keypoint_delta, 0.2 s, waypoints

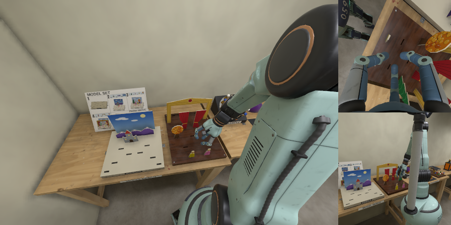R 182 554 347, -34 94 -2, -14 -3 99, 29, tips 0 -23 146, 19 11 147, -19 11 147. Base. Camera 700, 0 70 71, 100 0 0

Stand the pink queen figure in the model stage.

R550528480515504504516505496t500500500i500500499m500500500 B500500500
